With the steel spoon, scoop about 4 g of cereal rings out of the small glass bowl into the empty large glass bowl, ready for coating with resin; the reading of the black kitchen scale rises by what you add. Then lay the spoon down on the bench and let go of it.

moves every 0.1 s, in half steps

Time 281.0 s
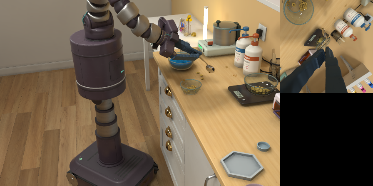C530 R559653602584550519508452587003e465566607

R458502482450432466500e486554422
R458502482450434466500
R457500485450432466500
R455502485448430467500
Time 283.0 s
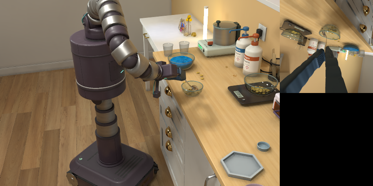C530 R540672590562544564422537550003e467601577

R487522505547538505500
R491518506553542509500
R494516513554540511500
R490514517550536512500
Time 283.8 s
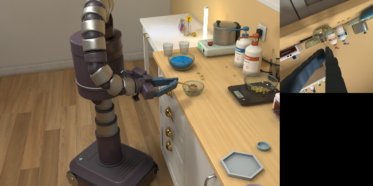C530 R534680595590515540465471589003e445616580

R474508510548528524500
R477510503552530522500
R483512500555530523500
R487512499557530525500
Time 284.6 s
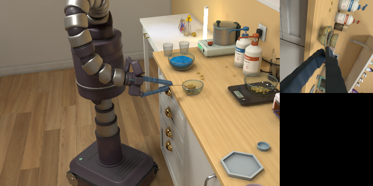C530 R528686596596527511522409536003e427612591

R488510507559524519500
R489512504555518508500
R496514500545512495500
R500518494530504477500e519576467
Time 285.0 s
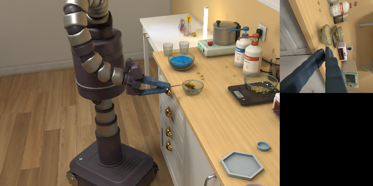C530 R526689596596528510529405492003e427613590

R502514488515502466500
R506502487504500466500
R507490486497502471500
R507484491496504478500
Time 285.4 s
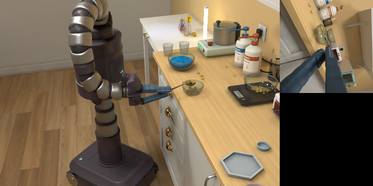C530 R527690593599505512507401486003e430631584

R504486494494504485500
R504488499
hold
hold
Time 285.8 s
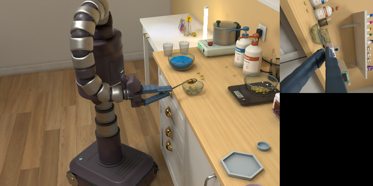C530 R528689592599499511500401488003e431634584

R498496501
hold
hold
R505494502
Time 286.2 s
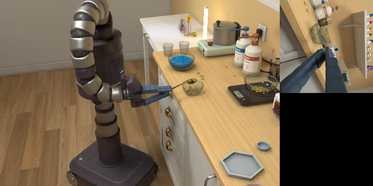C530 R528689591599499511500401488003e431634584

R513492501
R524490501500502500500
R532488500497504499500
R545484499497506499500
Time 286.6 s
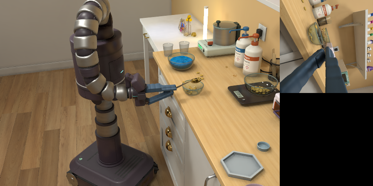C530 R534687591600499509500401489003e435633585

R552480496498508501500
R558480499498506501500
R558480499497506499500
R559482498496508500500
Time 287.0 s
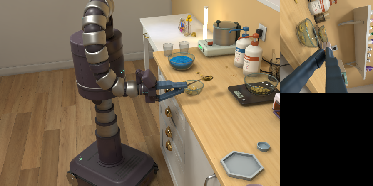C530 R547683589600499504499400491003e445630586

R560480500496508501500
R560480500498508501500
R561480497498508501500
R564482498496508501500e561484517
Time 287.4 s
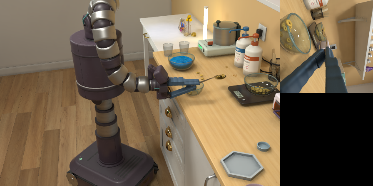C530 R561679588600500499500400493003e457626590

R565482500495510504500e565476517
R566484499496510506500e562476525
R566486499496508506500e560476526
R570490498495510509500
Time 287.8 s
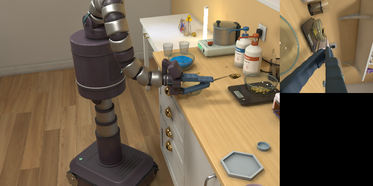C530 R576677587600504493504400497003e471621594

R568490499496510510500
R569484496493510509500
R566486498487508510500
R561486495475504508500
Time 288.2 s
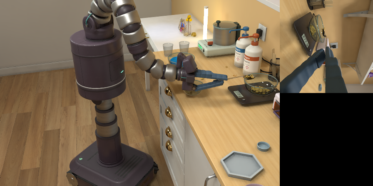C530 R591674586599510488510401504003e484616601

R553484492462498508500
R546482490447490508500
R538480492434484507500
R532480494424478504500
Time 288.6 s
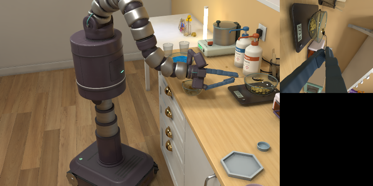C530 R601671584599511493513413547003e493613603

R526476496421474501500
R520476501420470500500
R515476500422468499500
R512478504423464496500
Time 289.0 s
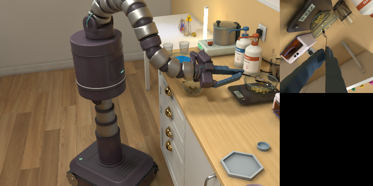C530 R606666584599512512495455589003e498612599

R510478504425460495500e518498469
R509480507424458494500
R507480512426456493500
R506482510435462494500
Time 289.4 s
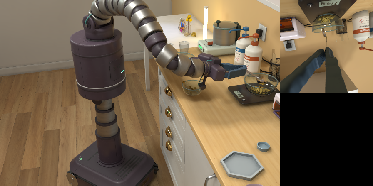C530 R609663586591523534463508593003e502611593

R504484511447466495500
R503480507465480499500
R504470505486494503500
R499460507510512509500
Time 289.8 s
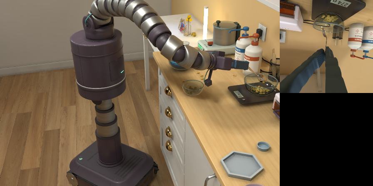C530 R610658587587531539453525585003e504608592

R490460508528528517500
R478462515539536523500
R471464520545540527500
R459470523550542528500
